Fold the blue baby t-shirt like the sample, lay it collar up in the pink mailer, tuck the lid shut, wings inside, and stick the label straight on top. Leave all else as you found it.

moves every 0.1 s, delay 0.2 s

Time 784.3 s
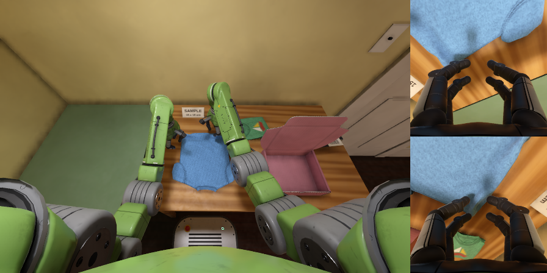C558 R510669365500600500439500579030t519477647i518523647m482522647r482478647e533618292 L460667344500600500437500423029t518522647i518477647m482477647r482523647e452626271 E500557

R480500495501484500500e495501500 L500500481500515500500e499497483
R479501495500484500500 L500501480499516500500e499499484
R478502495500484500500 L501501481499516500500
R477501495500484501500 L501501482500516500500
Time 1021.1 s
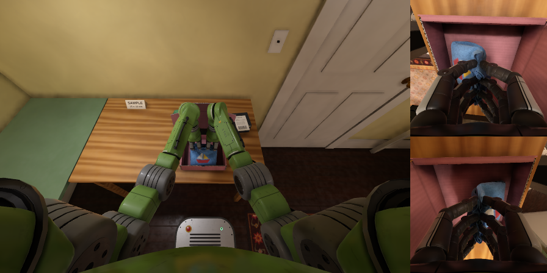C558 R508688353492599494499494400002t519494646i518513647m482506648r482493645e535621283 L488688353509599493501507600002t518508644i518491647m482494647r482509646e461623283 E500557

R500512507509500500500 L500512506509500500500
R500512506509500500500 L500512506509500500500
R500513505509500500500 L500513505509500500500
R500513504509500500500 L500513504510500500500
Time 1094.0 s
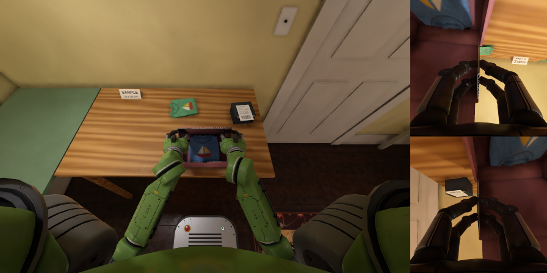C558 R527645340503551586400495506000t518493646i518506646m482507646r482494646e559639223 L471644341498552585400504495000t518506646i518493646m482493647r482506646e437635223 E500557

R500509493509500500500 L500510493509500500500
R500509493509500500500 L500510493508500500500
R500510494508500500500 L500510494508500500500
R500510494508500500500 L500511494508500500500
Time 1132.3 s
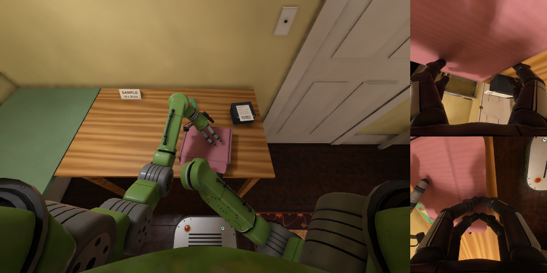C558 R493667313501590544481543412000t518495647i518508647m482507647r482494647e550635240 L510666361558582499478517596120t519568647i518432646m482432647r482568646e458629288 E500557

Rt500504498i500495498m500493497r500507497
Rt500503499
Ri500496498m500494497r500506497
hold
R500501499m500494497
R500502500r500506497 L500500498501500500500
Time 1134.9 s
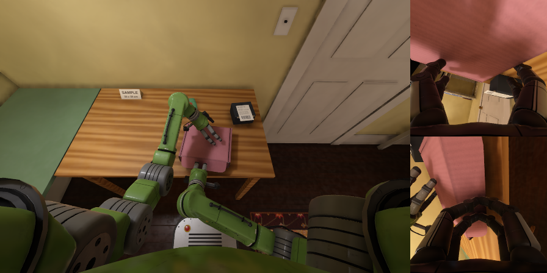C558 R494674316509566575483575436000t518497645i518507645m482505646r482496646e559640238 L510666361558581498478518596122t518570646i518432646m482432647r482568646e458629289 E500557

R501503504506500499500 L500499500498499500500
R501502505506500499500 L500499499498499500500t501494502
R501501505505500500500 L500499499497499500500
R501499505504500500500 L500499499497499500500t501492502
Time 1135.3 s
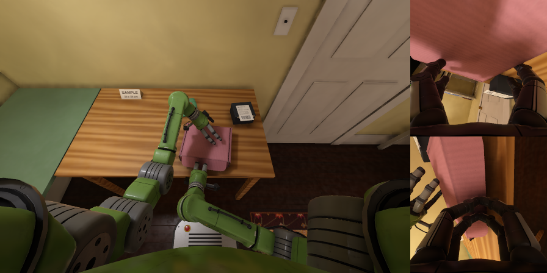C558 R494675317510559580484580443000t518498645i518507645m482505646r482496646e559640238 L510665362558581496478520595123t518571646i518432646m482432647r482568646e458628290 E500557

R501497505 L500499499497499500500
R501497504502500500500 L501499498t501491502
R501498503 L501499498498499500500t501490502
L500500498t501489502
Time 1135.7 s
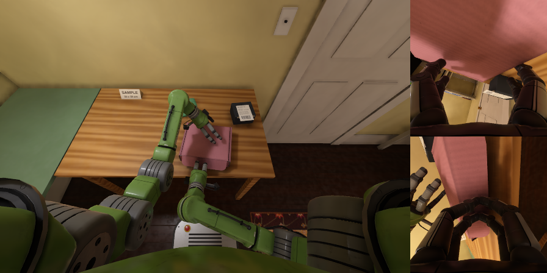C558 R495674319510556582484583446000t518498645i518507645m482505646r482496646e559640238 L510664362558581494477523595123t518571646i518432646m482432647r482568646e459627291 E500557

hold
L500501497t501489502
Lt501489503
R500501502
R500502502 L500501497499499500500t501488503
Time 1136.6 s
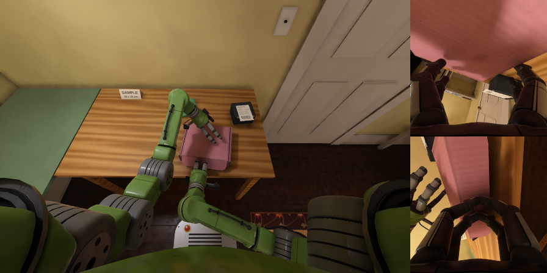C558 R494674319509555583485583446000t518498645i518507645m482505646r482496646e560640238 L510664363558581494477523594122t518570646i518432646m482432647r482568646e458627292 E500557

R501503505 Lt501486503
R501502506 L500502497498499500500
R501500507 L500501497t501485503
R501499507 L500501497497499500500
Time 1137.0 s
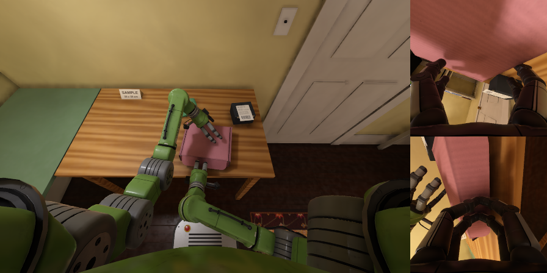C558 R495674320509556583485583446000t518498645i518507645m482505646r482496646e560640238 L510664363559581493477524594122t518570646i518432646m482432647r482568646e459626293 E500557

R501498506 L500501497
R501497505 L500501497496498500500t502484504
R501496505 L500501496496498500500t502483504
R501495505 L500501496496498500500
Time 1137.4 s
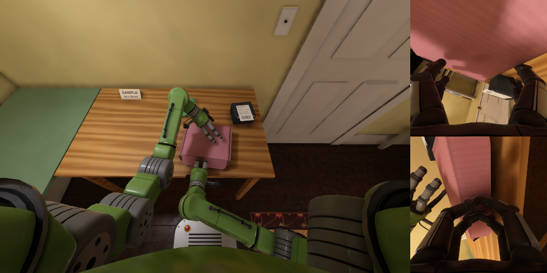C558 R495673320509556582485583446000t518498644i518507645m482505646r482496646e560640237 L510664363559580492477527594122t518570646i518432646m482432647r482568646e459625293 E500557

R501495504 L500501497496498500500t502482504
R501495504 L500501497495498500500t502482504
R500495504 Lt502482503
R500495504 L501501496496497499500t502482503
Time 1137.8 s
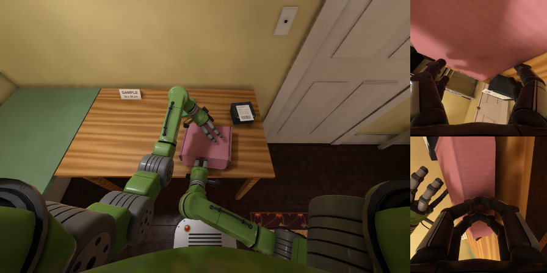C558 R495671321509556582485583446000t518498644i518507645m482505646r482496646e559640237 L510663363559580489476530592121t518569646i518432646m482432647r482568646e459624295 E500557

R500495503 L501501496496497499500t502482503
R501495503 L500500497496498500500
R500496503 L500500497496498500500
R500496503 L500501497496498500500t501483503
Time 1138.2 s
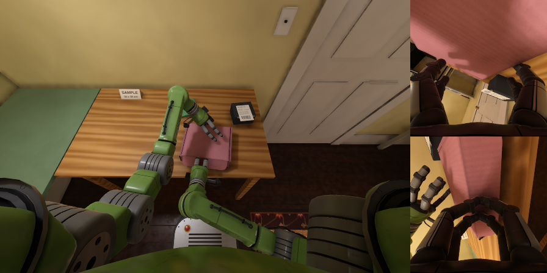C558 R495669321509556582485582446000t518498645i518507645m482505646r482496646e559640237 L510663364560579488475533591119t519567647i518432646m482432647r482568646e459623296 E500557

R500496503 L500501497496498500500
R500497503r500538472
Lt501484503
Ri500463475 L500501497498499500500
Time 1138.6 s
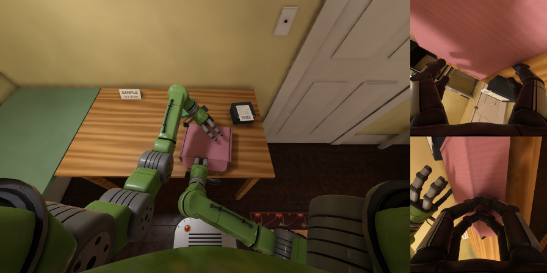C558 R495668322509556582485583446000t518498645i518507645m482505646r482496646e559640237 L510663364560579486474535590119t519567647i518432646m482432647r482568646e459622297 E500557

Lt501485502
hold
Lt501486502
R501499501t500521487i500469480m500467478r500533478 L501501496
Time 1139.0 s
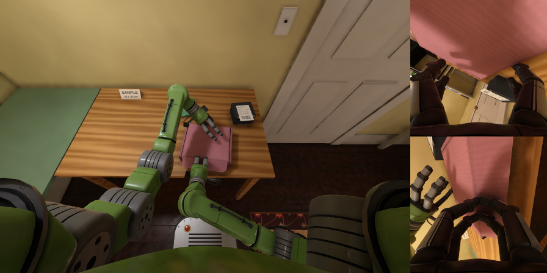C558 R495668322509556582485583446000t518498645i518507645m482505646r482496646e559640237 L510663364560579486474536590118t519566647i518432646m482432647r482568646e459622297 E500557

R500498500t500514492i500478488m500476486r500524486 L501501495500499500500t501487502
R500498498t500508495i500487494m500485492r500515492 L500501495501500501500
R500497496499499500500t500501499i500498500m500496498r500504498 L500501496502500501500t500490502
R499497495t500500499i500500501m500497498r500503498 L500502496502500501500t500492502
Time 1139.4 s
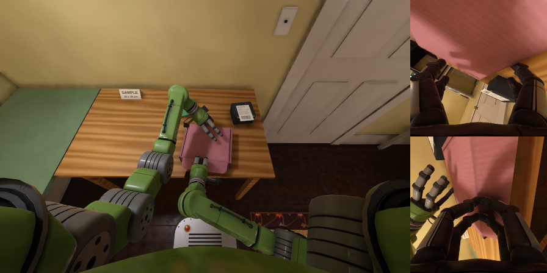C558 R495667321509556583485583446000t518496645i518506645m482506646r482495646e559640237 L510663363560579487475534591113t519561648i518432646m482432647r482568646e459623296 E500557

R499498494499500500500i500500499m500497498r500503498 L500502496503500501500t500496501
R499500493498500500500i500500499m500497498r500503498 L500501497503500500500t500499500
R499501493497500501500i500499499 L500500498503501500500t500503499
R499501493497500501500 L499500498503501501500t500505499
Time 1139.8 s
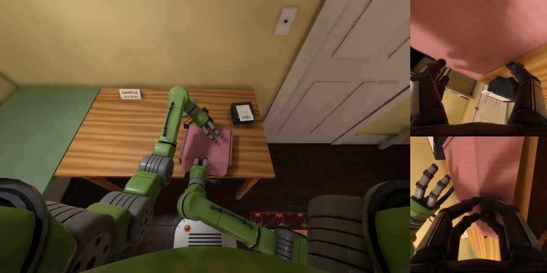C558 R495667319509558581485581443000t518495645i518508645m482507646r482494646e559639238 L510664362559580490475530592109t519557649i518432646m482432647r482568646e459625293 E500557

R499502493497500500500 L499501498504501501500t500508498
R499503493497500500500 L500501498504501500500t500508498
R499503493497499501500 L500501497503501500500
R499503494497499501500 L499501497503501500500
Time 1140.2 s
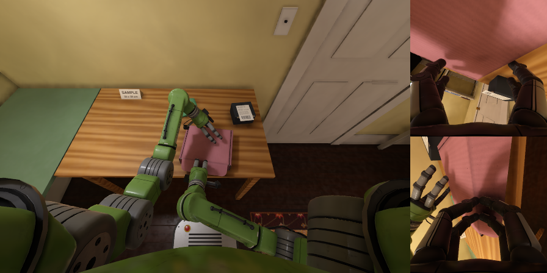C558 R494668316508562578485578440000t518495645i518508645m482507646r482494646e560639238 L510665362558581494476525594118t519566647i518432646m482432647r482568646e458627291 E500557

R499504494497500500500 L500501498504501500500
R499504494496500500500i500497500 L500501498504501501500
R499504495496500501500 L499501498503501501500
R500505496 L499500498503501500500
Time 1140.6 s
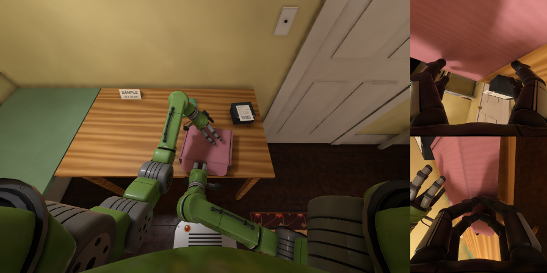C558 R494670314507566575484575436000t518495645i518507645m482507646r482494646e560639238 L510666361558582497477519595119t519567646i518432646m482432647r482568646e458628289 E500557

R500506498499500500500
R501507500 L500500499501500500500
R501507502
R501507503501500500500
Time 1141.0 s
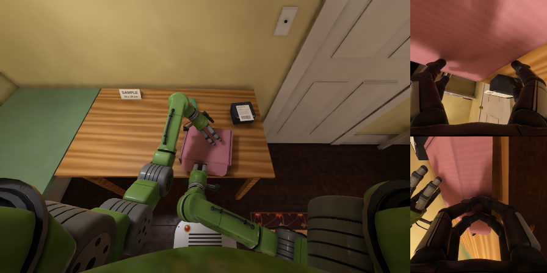C558 R494672313507567574484574435000t518494646i518506645m482507646r482494646e560639238 L510666361558582499478517596119t519567646i518432646m482432647r482568646e458629288 E500557

R500507503503500500500t500506498i500497499m500493497r500507497
R501508504504500499500t500517492i500481490m500478488r500522487
R500506504505500499500t501526484i500469478m500465476r500535475 L500499499499500500500
R500506504505500500500t501528483i500466475m500463473r500537473 L500499499
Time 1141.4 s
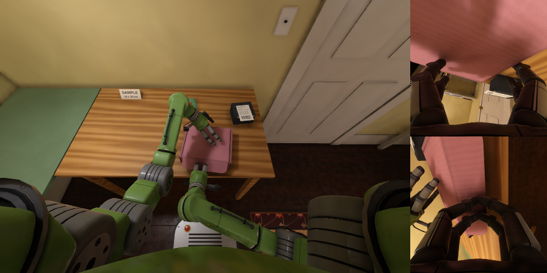C558 R494674315508564576485576437000t518495645i518506645m482506645r482495645e560640238 L510666361558582499478517596120t519568646i518432646m482432647r482568646e458629288 E500557

R501506505505500500500t500527483r500537473 L500499500499499500500t499499501
R502506506504500500500i500466476m500463474 L500499500498499500500
R501505507504500500500i500465476 L500499500497499500500
R501505508503500500500 L501498501497499499500t500496501
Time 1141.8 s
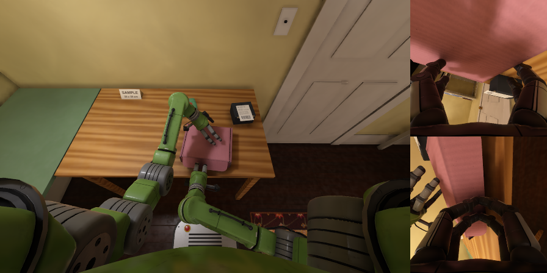C558 R494676317508559581485581443000t518497645i518506644m482505645r482496645e560640238 L510666362558582497477519596123t518571646i518432646m482432647r482568646e458629289 E500557

R501504508502500500500r500537474
R502503508502500500500t500526484i500464475m500462473r500538473 L500499499497499500500t501493502
R502502508 L500499498496499500500t501492502
R502501508 L500500499497499500500t501489503
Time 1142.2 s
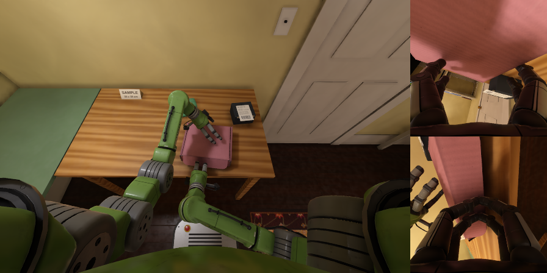C558 R495677320509555583485583446000t518497645i518506645m482505645r482496645e560641238 L510664363558581495477523595126t517575645i518432646m482432647r482568646e458627291 E500557

R502501508 L500501498497499500500t502487504
Lt502485504
Lt502483505
Lt502482505
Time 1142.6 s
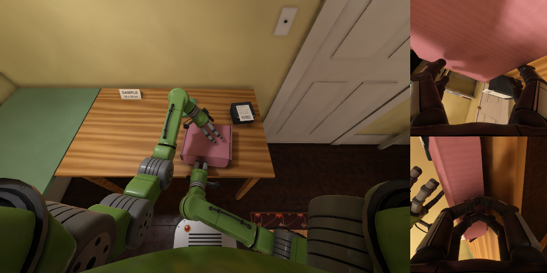C558 R495676321509555583485583446000t518498645i518507645m482505646r482496645e560641238 L510664363559581493477525594126t517576644i518432646m482432647r482568646e459626293 E500557

Lt502480505
Lt502479505
L501503496t503478505
L501503498t503477505
L501503500t502477505
R500502503 L501503502t502477505
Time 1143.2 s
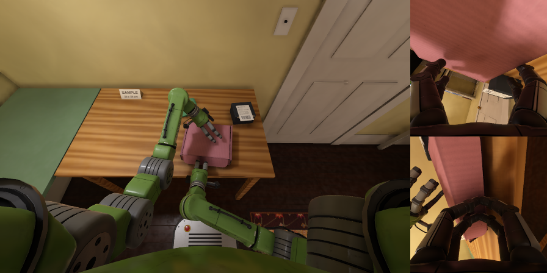C558 R495677321509555583485583446000t518498645i518507645m482505646r482496645e560641238 L510664364559581493477524594123t519572645i518432646m482432647r482568646e459626293 E500557

R500502502 L502503502t501478504
R500501500
R500501497
R500500495 Lt501485502
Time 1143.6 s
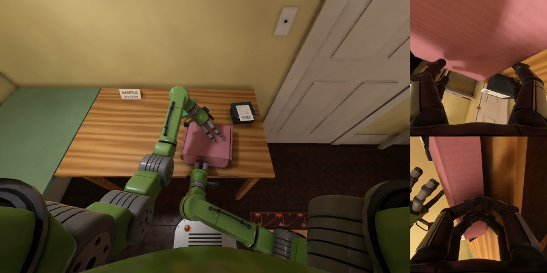C558 R495677320509555583485583446000t518498645i518507645m482505646r482496645e560641238 L510664366558581493477525594116t519564648i518432646m482432647r482568646e459625295 E500557

R499498493 L500501497498498500500t501488502
R499497493500499500500 Lt500491501
R499496494 L500500498498499500500t500495501
R498495494500500499500 Lt500498500
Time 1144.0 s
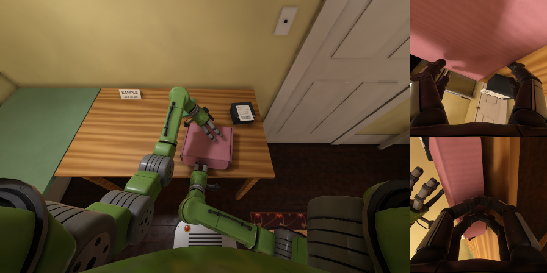C558 R495676317509555583486583446000t518498645i518507645m482505646r482496646e561641238 L510664365559581493476526593109t519557649i518432646m482432647r482568646e459625295 E500557

R498495494 L501499498498499500500t500501500
R498494494500500499500t500526483 Lt500502500
R499494493 L500499499t500503499
R499494494500500499500 L500499499499500500500t500504499
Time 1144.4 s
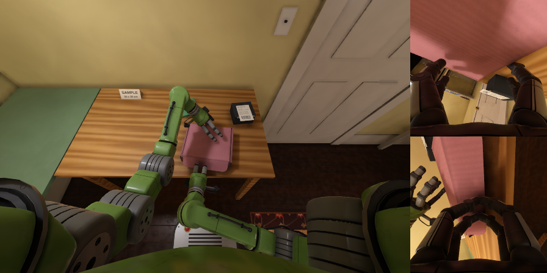C558 R494674315510555583487583446000t518497645i518506645m482505646r482496646e561640238 L511664365559581492475528593111t519560649i518432646m482432647r482568646e459624295 E500557

R499495494 Lt499505499
R498496493500500499500 L500499500499499500500t499506499
R499497493501500498500 L500499500498499500500
R499499494t500522486i500468479m500467477r500533477 Lt500503499
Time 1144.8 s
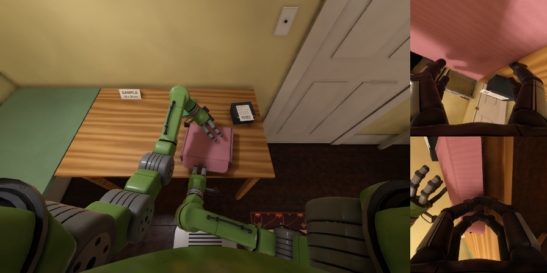C558 R493672312511555583488583446000t518497645i518507645m482505646r482496646e561640239 L511664365559580491474529592117t518565648i518432646m482432647r482568646e459624296 E500557

R499500495501500499500t500516491i500477487m500475485r500525485
Rt500509495i500486493m500485492r500516492
Rt500501499i500497499m500495498r500505498
Rt500499499i500499499m500498498r500503498
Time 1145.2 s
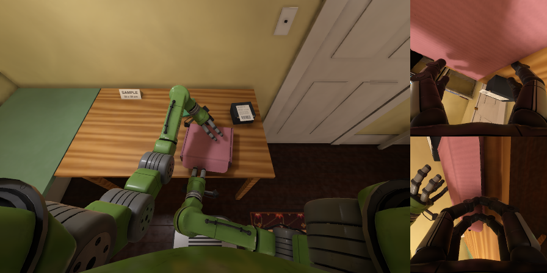C558 R493672311512554583489584447000t518495646i518508646m482506646r482494646e560640239 L511664365559580490474530592119t518568647i518432646m482432647r482568646e459623296 E500557

Ri500500499m500497498r500502498
Ri500499499m500497498
R500501499 L500499498
R500502499 L500499497
R500503499 L500499496501500500500
R500503499t500496501i500505502m500505501r500495501 L500500495502501500500
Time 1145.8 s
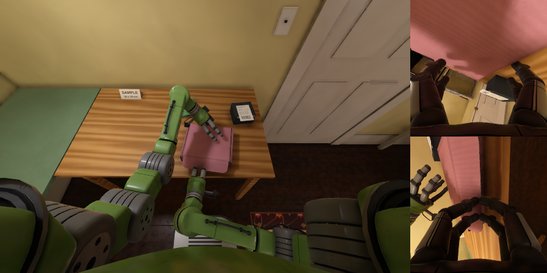C558 R493673311512554583489584447000t518494645i518508645m482507646r482494646e560640239 L511664365559580490474530592119t518568647i518432646m482432647r482568646e459623296 E500557

R500503498t500499501i500501502m500501501r500498501 L501500494
R500503499m500501501r500499501 L501500495501500500500
R500502501i500497500 L500500496501500500500
R500501502t500501500i500496499m500498500r500502500 L500500497501501500500
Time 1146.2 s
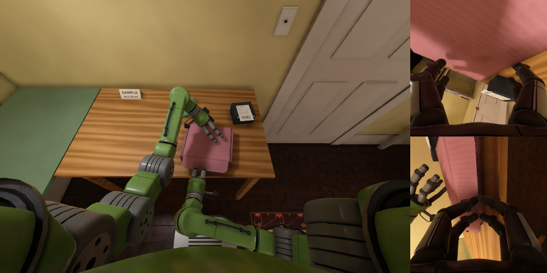C558 R493674311512554583489584447001t518493646i518510647m482509647r482491647e561640239 L511664363559581492475528593120t518568647i518432646m482432647r482568646e459625294 E500557

R500500502t500506497i500489495m500490495r500510495 L500500498501501500500
R500499503t500516490i500475485m500475485r500524485 L500500498501500500500
R500500503t500524485i500466476m500466476r500534476
R501501503t500517490i500474484m500475485r500525485
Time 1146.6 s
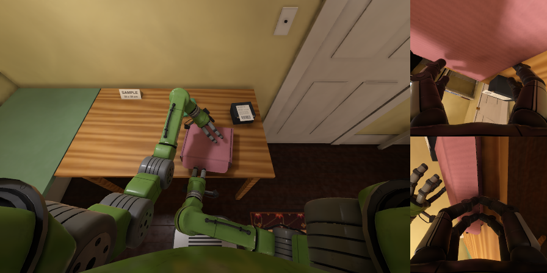C558 R493674312512554583489584447000t518495645i518506645m482505645r482495644e560640239 L511664362559581492475527593122t518570646i518432646m482432647r482568646e459626293 E500557

R501502503t500512494i500480490m500481490r500518491
R501502503t500508497i500486494m500487494r500512495 Lt500497501
R500502504t500504499i500492497m500493497r500506498 Lt501496501
R500502504t500503499i500493497m500494498r500505498 L499499499499500500500t501495501
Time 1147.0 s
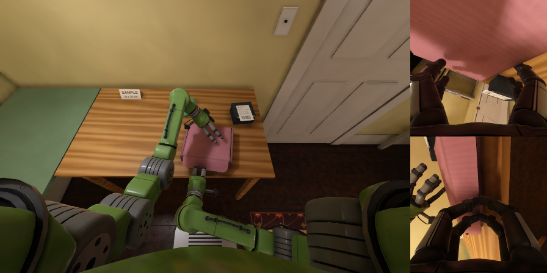C558 R494675313512554583489584447000t518495645i518506646m482506645r482495645e560640239 L511664362559581492476527593123t518571646i518432646m482432647r482568646e459626293 E500557

R501500503r500506498 L500499500498499500500
R501498502t500504498i500492496m500492497r500507497 L500499500498499500500t500494502
R501496501t500506498i500490496m500490496r500508497 L500499499498499500500
R500495500t500506497i500489495m500489495r500510496 L500499498498499500500t500494502
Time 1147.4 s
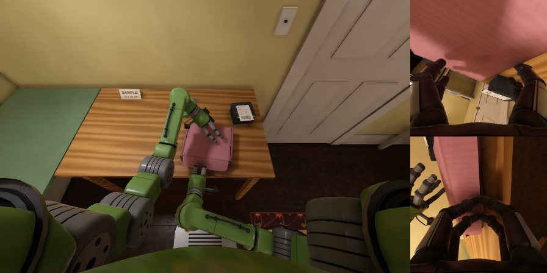C558 R494675314512554583489584447000t518495645i518507646m482507646r482495645e560641239 L511664363559580491475528593122t518570646i518432646m482432647r482568646e459625294 E500557

R500495500t500507497i500488494m500487494r500511495 L500499498498499499500t501493502
R500495500t500508496i500486493m500486493r500512494 L500499499498499499500
R500495501t500509496i500485493m500485493r500513494 L500499499498499500500
R500495501i500484492m500483492r500514493 L500499499498499500500t501493501
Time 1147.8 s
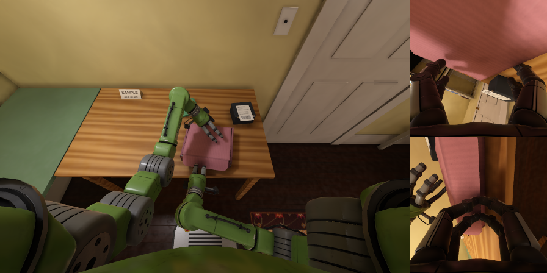C558 R494674314512554583489584447000t518495645i518506646m482507646r482496645e560640239 L511664363559580490475530592121t518569646i518432646m482432647r482568646e459624295 E500557

R501495501t500510495i500483491m500482491r500515492 L500499499498499500500
R501494501t501511494i500482490m500481490r500516491 L500500499498499500500
R500494501t501512494i500481490m500480490r500517491 L500500498498499500500
R500495501t500513493i500479489m500479489r500518490 L500499498498499500500
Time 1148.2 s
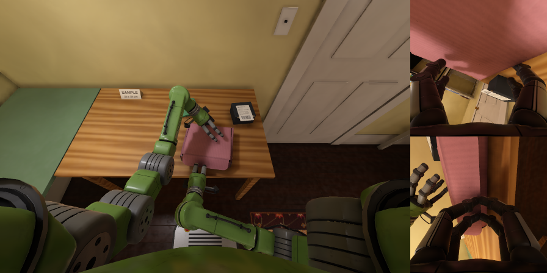C558 R494672315512554583489584447000t518495645i518506646m482507646r482496645e560640239 L511664363559580488475532591120t519568646i518432646m482432647r482568646e459623296 E500557

R500495501i500478488m500477488r500519489 L500499498498499500500t500494502
R500495501t500514492i500477487m500476487r500520488 L500499499497498500500
R501495501t500515492i500476487m500475486r500521487
R501495502t500516491i500475485m500474485r500522486 L500500498498499500500
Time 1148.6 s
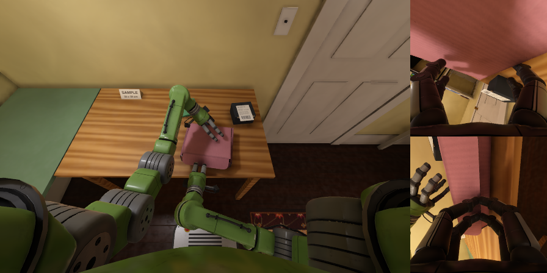C558 R494670315512554583489584447000t518496645i518506645m482507646r482496645e559640239 L511663364560579487474535590120t518568646i518432646m482432647r482568646e459622297 E500557

R500496501i500474485r500523486 L500500498t501494502
R500497501t500517490i500473484m500472483r500524485
Rt500518490i500472483m500471482r500525484
Rt500519489i500471482m500470481r500526483
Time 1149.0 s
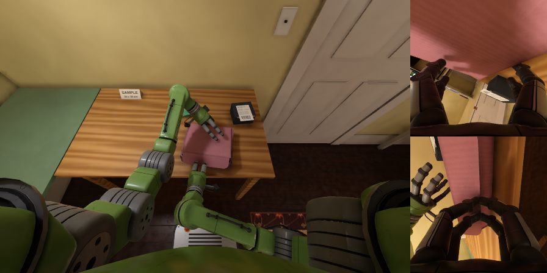C558 R494669315512554583489584447000t518496645i518506645m482507646r482497645e559640239 L511663364560579486473536590120t518568647i518432646m482432647r482568646e459622297 E500557

Ri500470481m500469480r500527482
R500499500t500520488i500469480m500468479r500528481
R500498500t500521487i500468479m500467478r500529480 L500500498t501493501
R500497501i500467478 L500500498498499500500
R501496501t500522486i500466477m500465476r500531478 L500500499497499500500
R501495501t500523485i500465475m500464475r500532477 L500499499497499500500t501494501
